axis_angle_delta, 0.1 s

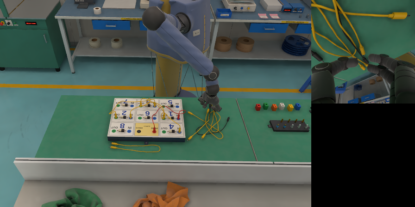R 594 -431 48, -17 38 -91, -99 -7 15, 23, tips 0 -23 159, 15 22 160, -15 22 160. Base. Camera 1167 -1550 1194, -50 53 -68, 71 70 2

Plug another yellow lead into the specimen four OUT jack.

position: 0.0 0.0 -0.5; rotation: 0.11 -0.85 -0.52 0.6; gripper: 2.3; thumb: 0.0 0.0 0.0; index: 0.0 0.0 0.0; middle: 0.0 0.0 0.0
base: 0.0 0.0 0.0
